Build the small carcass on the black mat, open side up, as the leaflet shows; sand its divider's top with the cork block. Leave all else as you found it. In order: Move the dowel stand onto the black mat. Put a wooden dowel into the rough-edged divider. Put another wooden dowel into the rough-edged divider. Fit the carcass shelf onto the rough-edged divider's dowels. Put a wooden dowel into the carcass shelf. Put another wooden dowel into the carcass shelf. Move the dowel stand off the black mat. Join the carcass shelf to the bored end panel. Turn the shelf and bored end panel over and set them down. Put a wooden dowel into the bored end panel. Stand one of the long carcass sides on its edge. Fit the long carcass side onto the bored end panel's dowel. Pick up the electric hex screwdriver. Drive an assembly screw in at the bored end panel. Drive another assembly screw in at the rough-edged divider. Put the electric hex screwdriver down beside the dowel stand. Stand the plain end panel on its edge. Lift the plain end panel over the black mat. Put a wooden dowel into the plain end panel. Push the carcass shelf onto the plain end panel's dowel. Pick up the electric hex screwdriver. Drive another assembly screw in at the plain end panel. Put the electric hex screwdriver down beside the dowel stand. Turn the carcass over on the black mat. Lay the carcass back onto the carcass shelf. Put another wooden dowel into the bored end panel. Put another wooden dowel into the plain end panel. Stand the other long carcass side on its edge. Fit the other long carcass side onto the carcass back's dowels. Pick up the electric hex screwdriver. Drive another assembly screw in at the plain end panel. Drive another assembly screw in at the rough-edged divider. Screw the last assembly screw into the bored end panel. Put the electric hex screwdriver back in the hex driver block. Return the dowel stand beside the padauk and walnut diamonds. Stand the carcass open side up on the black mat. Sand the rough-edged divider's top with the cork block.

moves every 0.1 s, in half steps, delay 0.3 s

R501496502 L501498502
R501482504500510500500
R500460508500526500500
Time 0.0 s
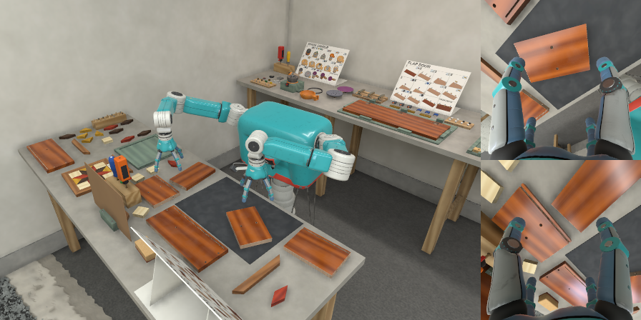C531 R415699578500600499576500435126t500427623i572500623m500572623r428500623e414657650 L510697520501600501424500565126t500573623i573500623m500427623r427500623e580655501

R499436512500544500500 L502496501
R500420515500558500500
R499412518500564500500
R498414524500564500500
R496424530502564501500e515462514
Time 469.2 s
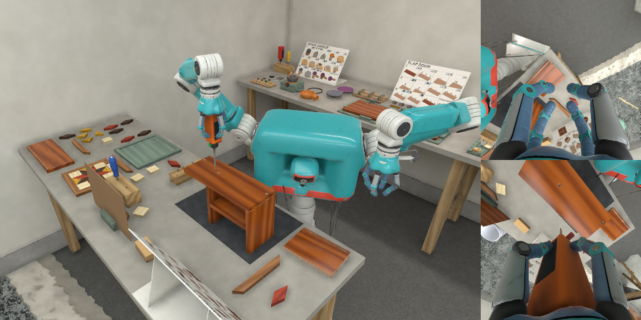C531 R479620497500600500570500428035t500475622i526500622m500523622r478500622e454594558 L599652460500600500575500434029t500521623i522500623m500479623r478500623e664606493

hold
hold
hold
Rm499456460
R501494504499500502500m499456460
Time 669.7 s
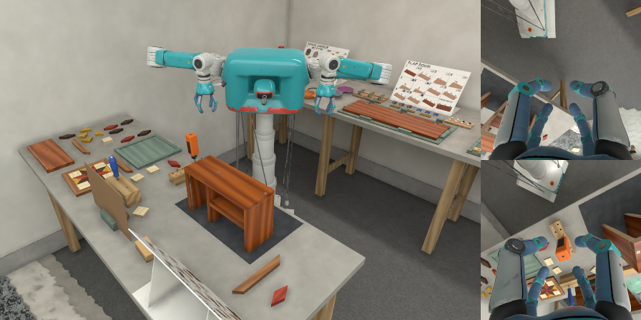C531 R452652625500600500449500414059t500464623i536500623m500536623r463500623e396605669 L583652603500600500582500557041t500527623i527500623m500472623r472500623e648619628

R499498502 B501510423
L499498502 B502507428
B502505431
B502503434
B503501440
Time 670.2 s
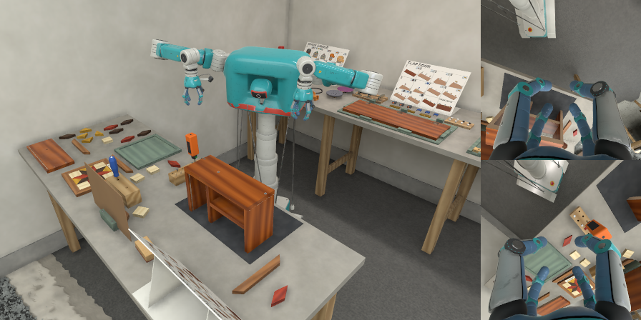C531 R436652650500600500428500431059t500464623i536500623m500536623r463500623e393605708 L556652593500600500595500532041t500527623i527500623m500472623r472500623e625619598

B503499449
B502497458
L502498501 B502496470
R502498501 B502495482
hold
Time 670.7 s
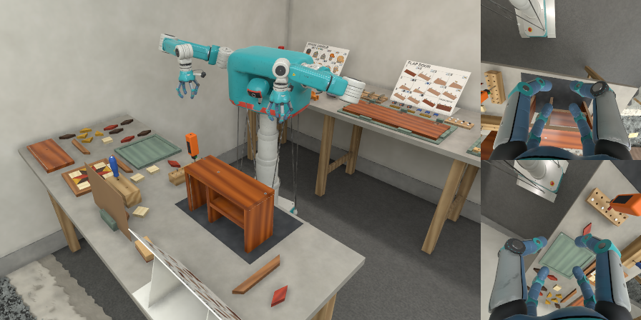C531 R428652669500600500415500447059t500464623i536500623m500536623r463500623e398605735 L533652589500600500599500512041t500527623i527500623m500472623r472500623e602619580

R502496501
L505496503
hold
hold
L490520483487500511500t500501500i501500500m500499500r499500500 B500500500
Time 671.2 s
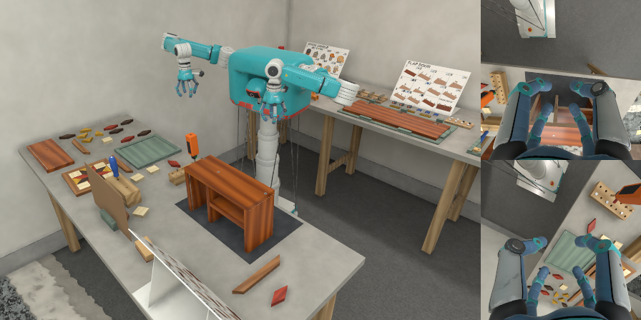C531 R427652672500600500413500450059t500464623i536500623m500536623r463500623e399605738 L530652589500600500600500509041t500527623i527500623m500472623r472500623e599618577

L480544464473502524500
L474566450462504534500
L467578436454502542500t500501500
L462584432451502545500
L460584432451504547500
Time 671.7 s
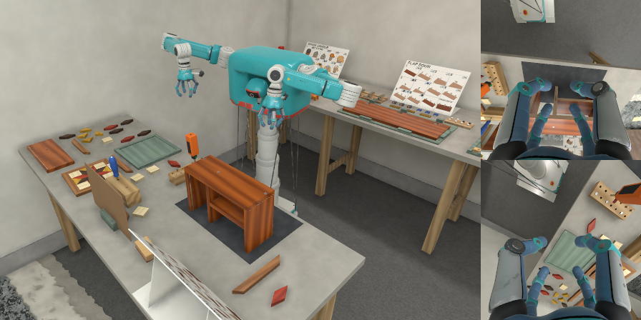C531 R427652672500600500413500450059t500464623i536500623m500536623r463500623e399605738 L525661581484597482598517506043t500528623i528500623m500472623r471500623e604623578

L463582437451504545500
L466578440454504542500
L464576439456504542500e517618531
L460578438454504542500e506664555
L466576441456504540500e498680580
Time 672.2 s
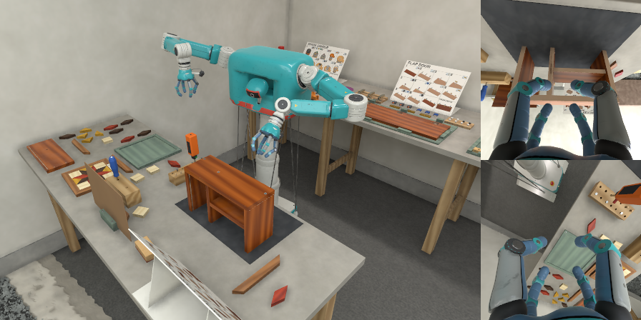C531 R427652672500600500413500450059t500464623i536500623m500536623r463500623e399605738 L514684562448566446583554487044t500529623i528500623m500471623r471500623e614642583

L472568447462502536500e483666597
L476560450465500532500e461648603
L482550458470500527500e448618596
L487540472478500519500e448586580
L490528481484500514500e444566572
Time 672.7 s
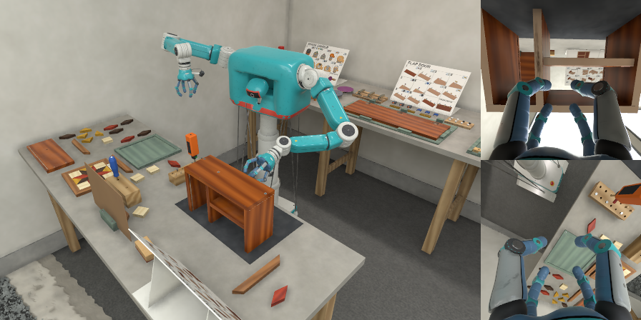C531 R427652672500600500413500450059t500464623i536500623m500536623r463500623e399605738 L504702546431521431560570461044t500529623i528500623m500471623r471500623e610684603

L489516480486500513500e426564580
L490518481487500511500
L496522491
L501514502
hold
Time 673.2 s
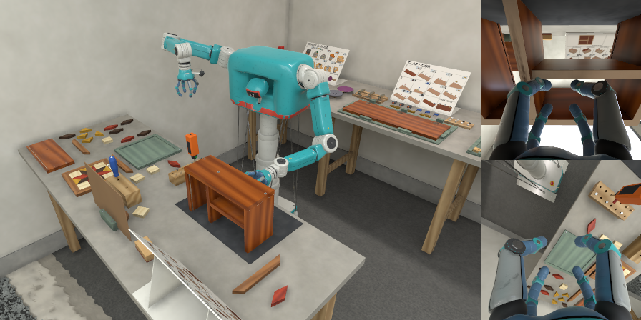C531 R427652672500600500413500450059t500464623i536500623m500536623r463500623e399605738 L501709539429499430549571449044t500529623i528500623m500471623r471500623e590704626

L502496501
hold
hold
L493502496502498501500
L484510490502498499500
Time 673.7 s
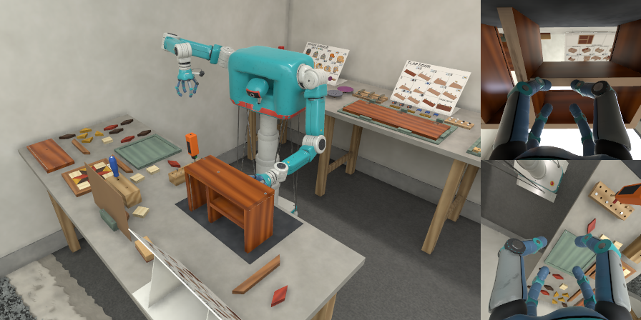C531 R427652672500600500413500450059t500464623i536500623m500536623r463500623e399605738 L501712539429498430549570449044t500529623i528500623m500471623r471500623e586705630

L468510473502498499500
L454502453
L446498445
L448498445
L459498460
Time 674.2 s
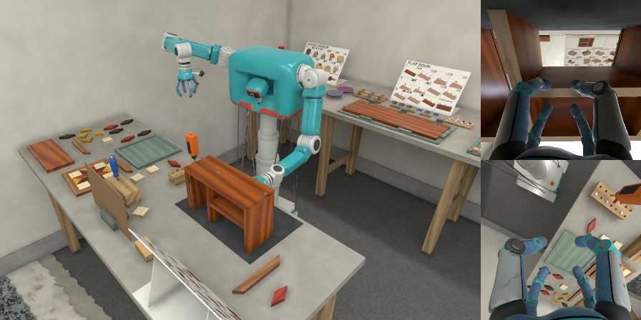C531 R427652672500600500413500450059t500464623i536500623m500536623r463500623e399605738 L494714533430500429550571450044t500529623i528500623m500471623r471500623e575704627

L475496477
L490496489
hold
hold
Lt500497500i497500500m500502500r503500500
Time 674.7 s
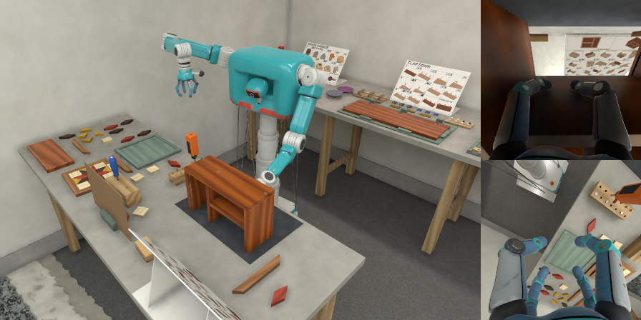C531 R427652672500600500413500450059t500464623i536500623m500536623r463500623e399605738 L484714523430500429550571450044t500529623i528500623m500471623r471500623e559697621

Lt500489500i488500500m500511500r511500500
Lt500488500i487500500m500512500r512500500
Lt500493500i494500500m500512500r511500500
Lt500490494i484500491m500513492r514500492
Lt500480486i469500478m500526481r527500480
Lt500476484i466500475m500528478r528500478
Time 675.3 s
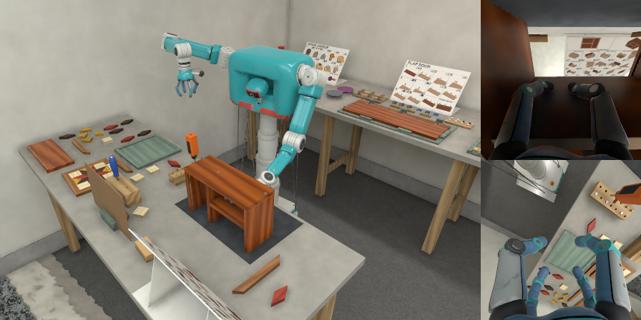C531 R427652672500600500413500450059t500464623i536500623m500536623r463500623e399605738 L484715523430500429550571451027t500521624i521500625m500480624r480500624e559697621

Lt500474481i463500469m500531475r532500474
Lt500471478i459500463m500535469r536500468
Lt500470477i458500460m500537466r537500465
hold
hold
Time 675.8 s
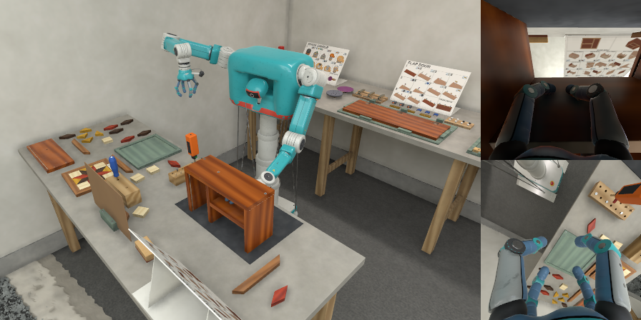C531 R426652671500600500413500450059t500464623i536500623m500536623r463500623e399605738 L484714523430500429550571451022t500519621i519500623m500483621r483500621e559697620

L501472502
L500448500502500501500
L496420499504500509500
L495410503510500517500
L498414508515502521500
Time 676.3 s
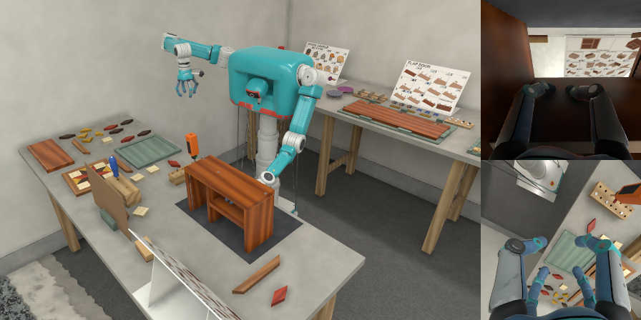C531 R426652671500600500413500450059t500464623i536500623m500536623r463500623e399605738 L484714523430502429551571452022t500519621i520500623m500483621r483500621e564698618

L501416504523500524500
L499414504527500530500
L498418508529502532500
L497420512529502532500
L497418512529502532500
